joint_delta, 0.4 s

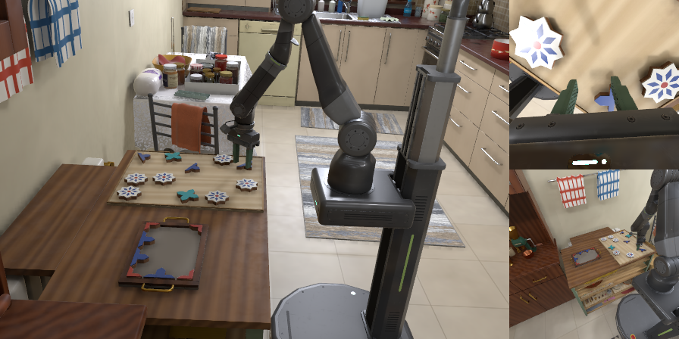R joints 12 38 110 1 32 -61, 416 -142 57, 1 1 -100, 74 -67 0, 48. Torso joints 481. Base. Camera 425 1395 787, -3 -90 -44, -100 1 5

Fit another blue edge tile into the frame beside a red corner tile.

R576517501490487485500
